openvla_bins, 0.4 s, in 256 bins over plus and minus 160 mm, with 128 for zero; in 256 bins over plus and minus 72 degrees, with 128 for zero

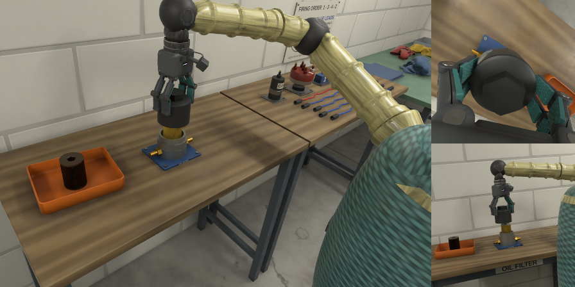R -112 -109 846, -11 83 54, -55 40 -73, 89. Camera 1428, 11 -83 -55

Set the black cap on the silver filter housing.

124 120 149 131 103 110 172
